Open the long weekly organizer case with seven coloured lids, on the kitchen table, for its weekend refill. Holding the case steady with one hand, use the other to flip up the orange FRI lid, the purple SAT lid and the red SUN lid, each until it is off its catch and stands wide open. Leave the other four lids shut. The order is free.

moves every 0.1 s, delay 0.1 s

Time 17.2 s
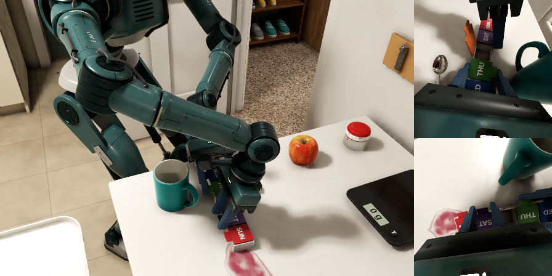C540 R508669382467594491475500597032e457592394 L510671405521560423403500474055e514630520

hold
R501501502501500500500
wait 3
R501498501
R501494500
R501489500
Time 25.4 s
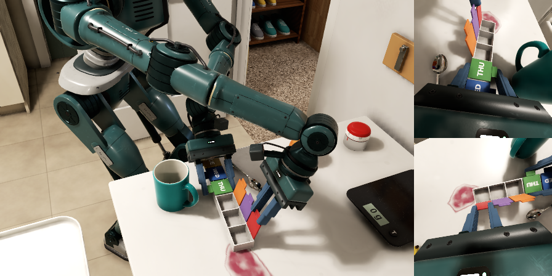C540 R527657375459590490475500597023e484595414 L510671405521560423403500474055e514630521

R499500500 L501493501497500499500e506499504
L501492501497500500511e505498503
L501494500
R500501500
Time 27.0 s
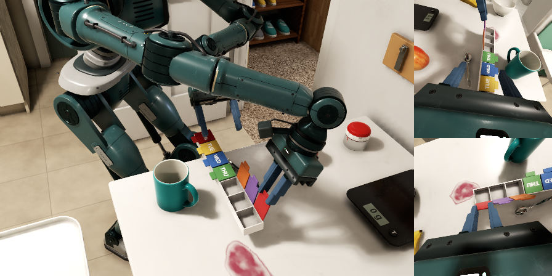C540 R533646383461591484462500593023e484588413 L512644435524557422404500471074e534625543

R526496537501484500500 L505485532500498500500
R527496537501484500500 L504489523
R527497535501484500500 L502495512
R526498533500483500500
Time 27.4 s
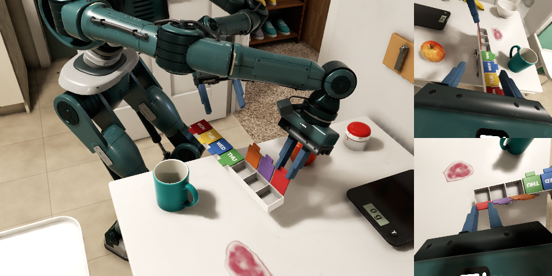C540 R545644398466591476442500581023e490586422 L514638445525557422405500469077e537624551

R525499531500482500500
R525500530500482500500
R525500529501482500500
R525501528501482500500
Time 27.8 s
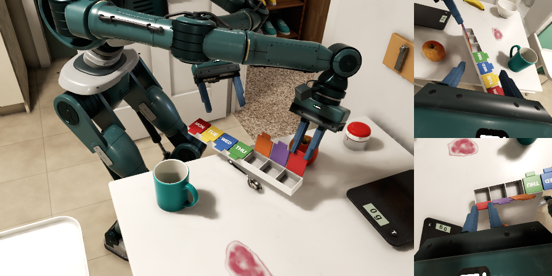C540 R556644410473591467423500563023e496587432 L514639445525557422405500469077e537624551

R523501524500482500500
R521501521500481500500
R518500516500482500500
R518500515501482500500
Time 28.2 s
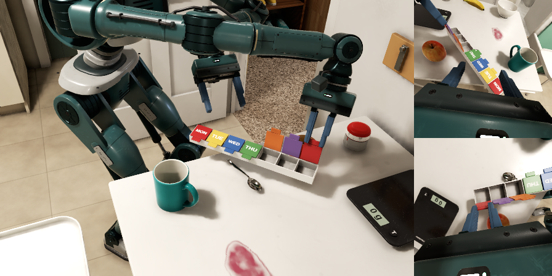C540 R565644419483591461408500540023e500588442 L514639445525557422405500469077e537624551

R516500512501482500500
R515500510500481500500
R513499505500481500500
R510499502500482500500
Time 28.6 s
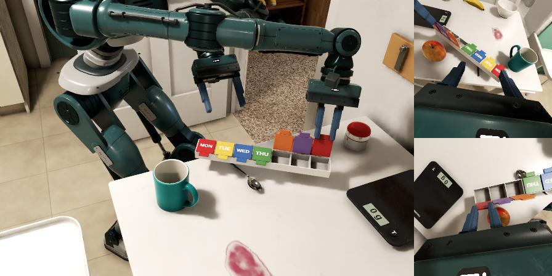C540 R572644423494591458401500514023e500588444 L514639445525557422405500469077e537624551

R508499498500482500500
R506500495500482500500
R504500491500482500500
R500500487501482500500e489489474
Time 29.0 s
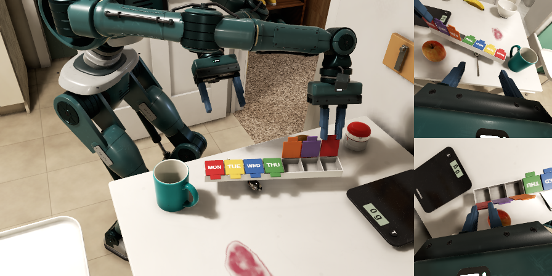C540 R575644421506590458401500487023e497585436 L514639445525557422405500469077e537624551

R497500482501482501500
R493499478500482501500
R488499475500482500500
R484500471500483500500
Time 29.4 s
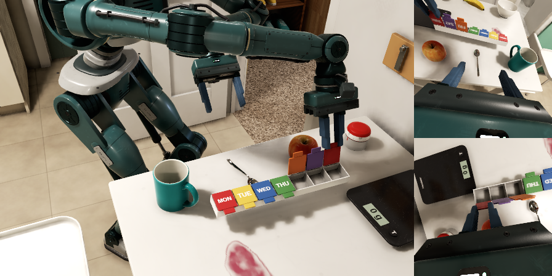C540 R572644413517591461408500461023e490581423 L514639445525557422405500469077e537624551

R478499468500483500500
R473500468500484501500
R467499469500487501500
R464500473500489501500
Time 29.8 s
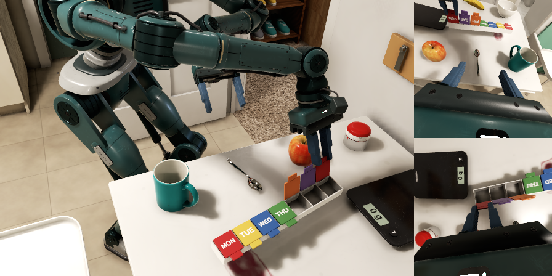C540 R561645399525591466419500441023e475578406 L514639445525557422405500469077e537624551

R461502479500491500500
R459504484500493500500
R460508488499495501500
R465511492499496501500
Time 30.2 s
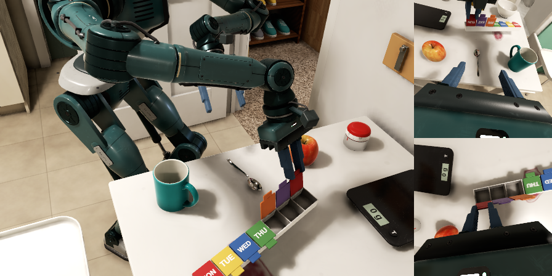C540 R544647392529591469426500432023e458578395 L514639445525557422405500469077e537624551

R475515496e479501491
R485519498
R495520500
R498520500500500500500
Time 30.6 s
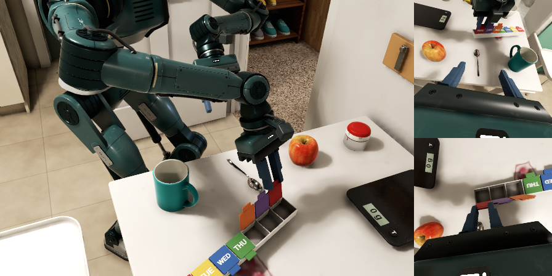C540 R537654391529591469428500431023e452580392 L514639445525557422405500469077e537624551

R500512500
hold
hold
hold
R500501500500500500510
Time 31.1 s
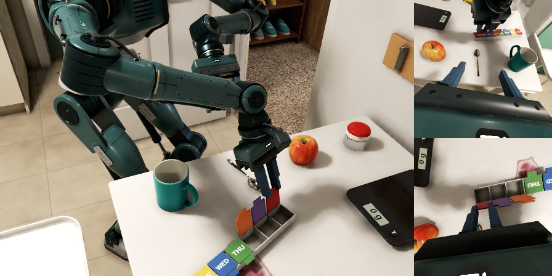C540 R537657391529591469428500431023e453581392 L514639445525557422405500469077e537624551

R500501500500500500509
hold
hold
R500494500500500500503
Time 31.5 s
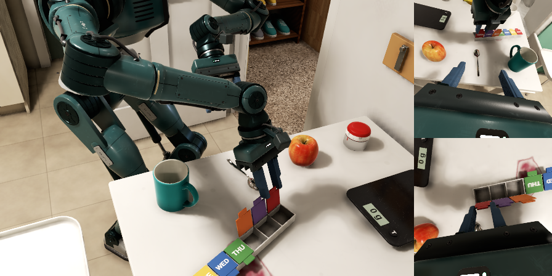C540 R537657391529591469428500431032e453581392 L514639445525557422405500469077e537624551

R500483500
R498473502499499497505
R494470504497499493500
R489470506495498489500
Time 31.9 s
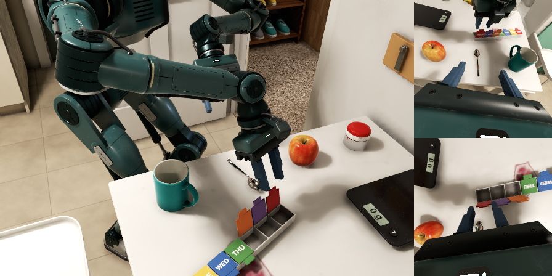C540 R536650392532589468428501430038e451579392 L514639445525557422405500469077e537624551

R486470508494498487500
R485470510493498486504e469496494
R485469511493497485500e470497496
R485470511493497485500
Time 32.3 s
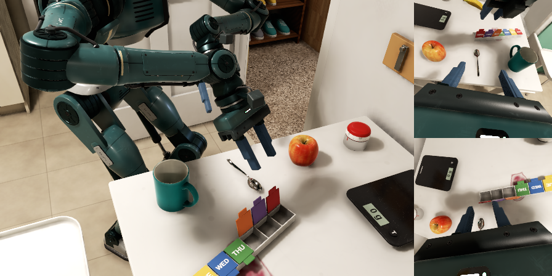C540 R531637396549578462431508428042e438577389 L514639445525557422405500469077e537624551

R484470510493498485500
R486473509493498487504
R489477508494498489500
R493484505496499493500
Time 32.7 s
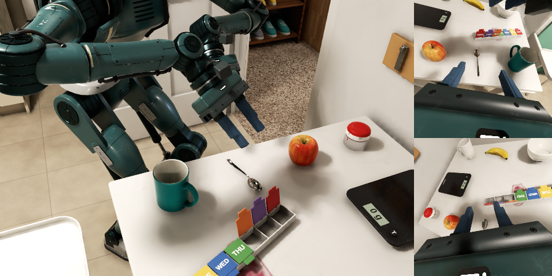C540 R524624401566561456437514424046e424579388 L514639445525557422405500469077e537624551

R497493502
R500499500500500499500
R500501500
hold
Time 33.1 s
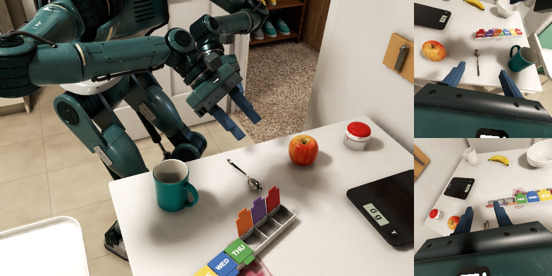C540 R523622401568558455437515424046e422579388 L514639445525557422405500469077e537624551

hold
hold
hold
hold
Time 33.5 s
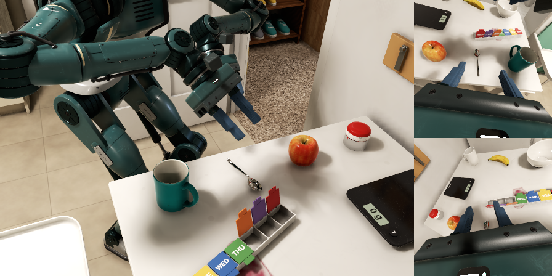C540 R523622401568559456437515424046e422579388 L514639445525557422405500469077e537624551

hold
hold
hold
hold
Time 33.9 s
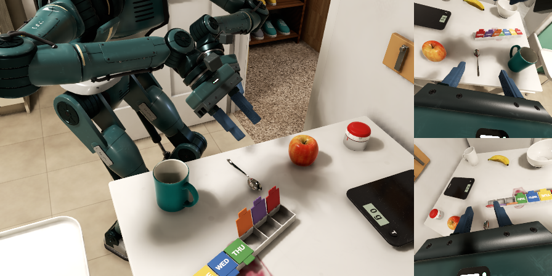C540 R523622401568559456437515424046e422579388 L514639445525557422405500469077e537624551

done
